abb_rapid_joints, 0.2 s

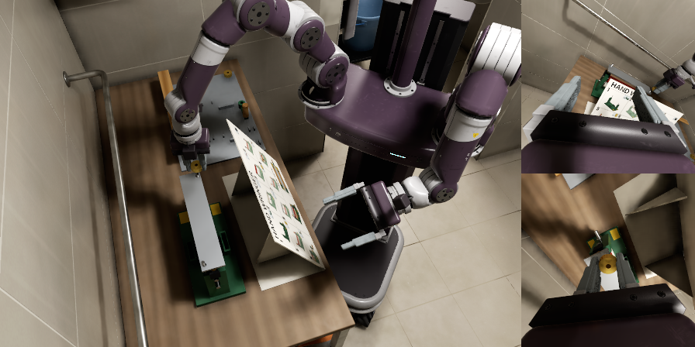R joints 33 31 8 105 -1 37 -62, 391 -406 243, -2 0 -100, -50 86 0, 30. L joints -3 -3 51 115 -51 -60 -145, 447 15 344, 63 -71 -32, -63 -70 34, 94. Torso joints 805. Base. Camera 942 119 1170, -52 -31 -80, -47 88 -3
T_ROB_R: MoveAbsJ [32.9,31.1,7.9,104.9,-1.3,36.7,-62.1], vmax, fine, tool0;
T_ROB_R: g_MoveTo 30.2;
T_ROB_L: MoveAbsJ [-3.3,-2.6,51.2,114.7,-51.0,-60.1,-145.5], vmax, fine, tool0;
T_ROB_L: g_MoveTo 94.0;
Set_torso [805.1];
Set_base [0.0,0.0,0.0];

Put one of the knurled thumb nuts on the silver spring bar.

T_ROB_R: MoveAbsJ [32.9,31.0,8.0,105.0,-1.1,36.3,-62.2], vmax, fine, tool0;
T_ROB_R: g_MoveTo 24.7;
